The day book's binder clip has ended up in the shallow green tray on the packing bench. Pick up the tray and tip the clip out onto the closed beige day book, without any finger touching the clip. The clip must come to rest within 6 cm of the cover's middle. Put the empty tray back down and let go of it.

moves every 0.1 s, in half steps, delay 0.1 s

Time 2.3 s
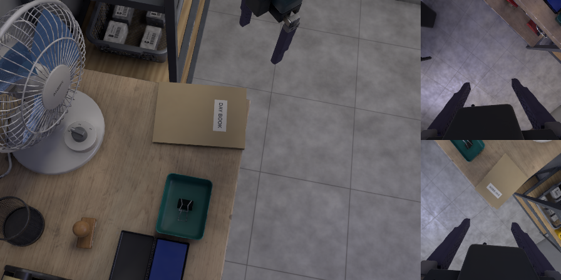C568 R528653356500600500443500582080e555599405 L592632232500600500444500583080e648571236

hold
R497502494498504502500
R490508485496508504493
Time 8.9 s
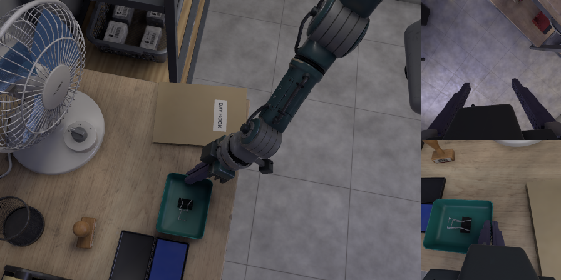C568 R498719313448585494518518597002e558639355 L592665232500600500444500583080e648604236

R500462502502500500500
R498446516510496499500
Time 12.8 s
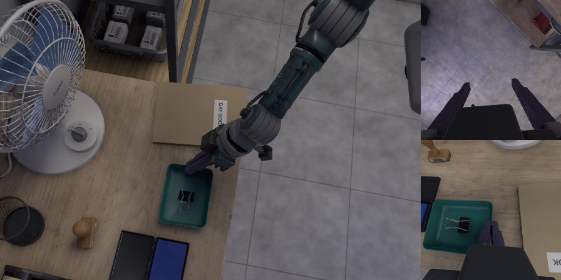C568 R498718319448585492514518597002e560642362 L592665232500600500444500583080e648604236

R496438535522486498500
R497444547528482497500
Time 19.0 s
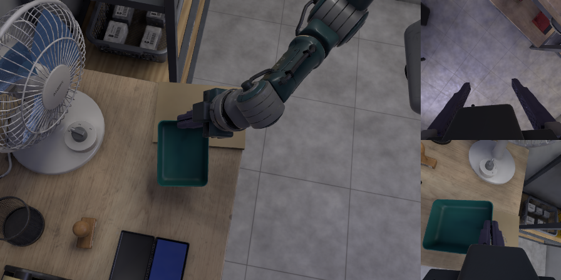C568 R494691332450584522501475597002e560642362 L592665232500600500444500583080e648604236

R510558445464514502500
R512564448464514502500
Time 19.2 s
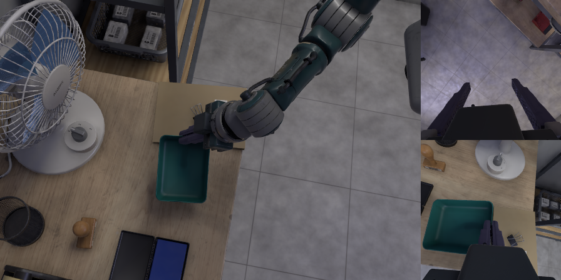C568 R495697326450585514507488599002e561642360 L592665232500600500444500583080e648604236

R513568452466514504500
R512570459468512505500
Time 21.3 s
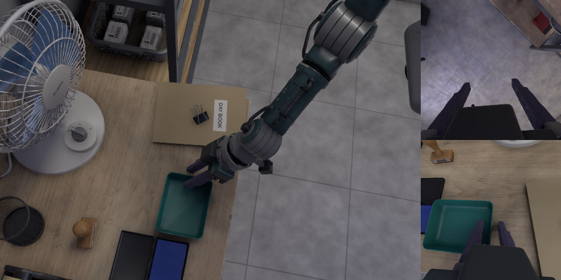C568 R498719313448585495519517597027e561639352 L592665232500600500444500583080e648604236

R507474505
R513454509
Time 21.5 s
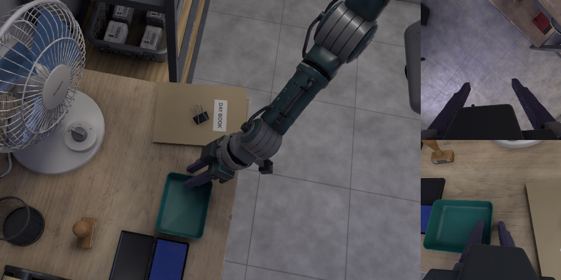C568 R498718314448585495519517597027e561639353 L592665232500600500444500583080e648604236

R517436508500500500519
R523426510
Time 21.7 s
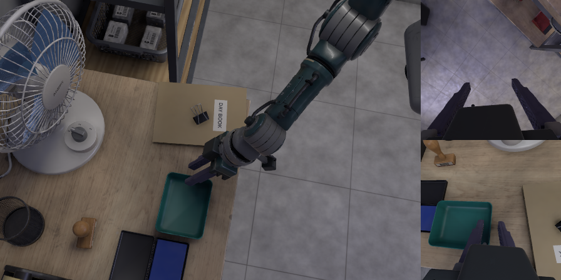C568 R499714314448585495519517597027e565642356 L592665232500600500444500583080e648604236

R529424509500500500521
R531434507
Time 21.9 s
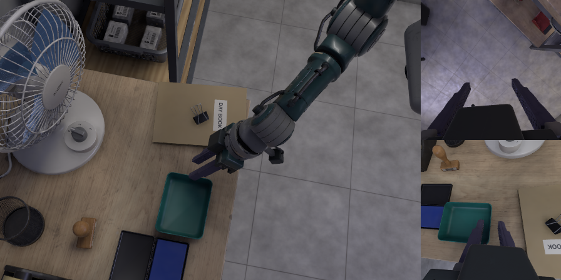C568 R502706315448585495519517597027e569644359 L592665232500600500444500583080e648604236

R525450505
R514470502
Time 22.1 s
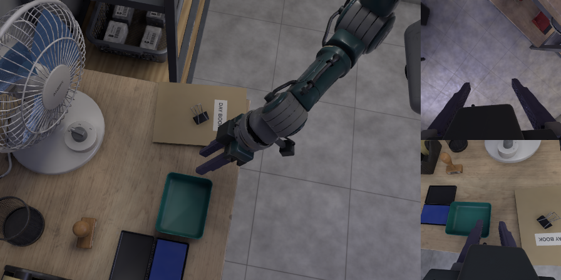C568 R505698316448585494518518597034e573645361 L592665232500600500444500583080e648604236

hold
hold
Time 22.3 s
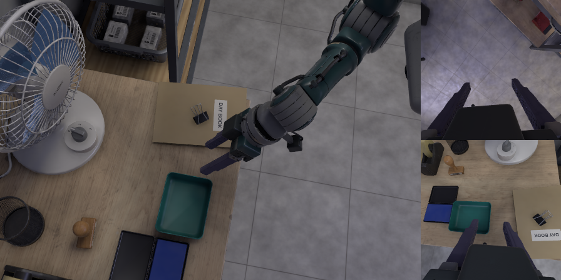C568 R507695317448585494518518597048e575645362 L592665232500600500444500583080e648604236

hold
hold
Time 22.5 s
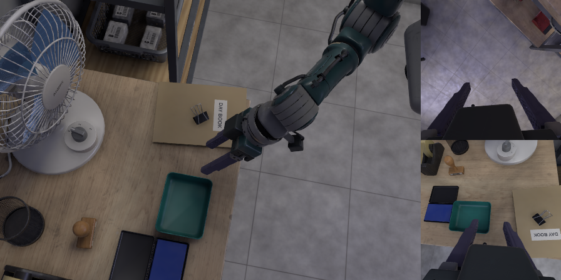C568 R507695316448585495518517597048e575645361 L592665232500600500444500583080e648604236

hold
hold
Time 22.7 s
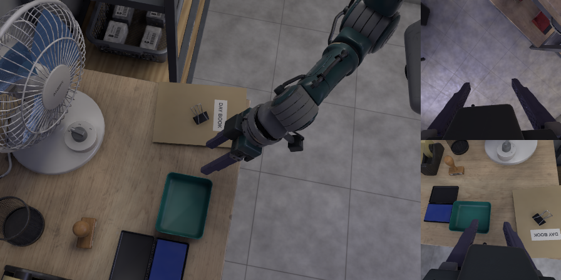C568 R507695316448585495519517597048e575645361 L592665232500600500444500583080e648604236

hold
hold
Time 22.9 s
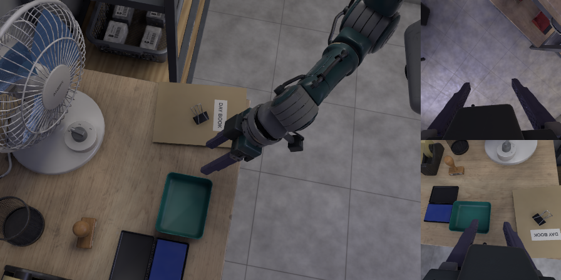C568 R507695316448585495519517597048e575645361 L592665232500600500444500583080e648604236

hold
hold
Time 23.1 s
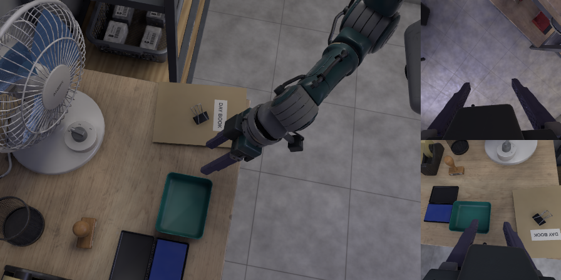C568 R507695316448585495519517597048e575645361 L592665232500600500444500583080e648604236

done
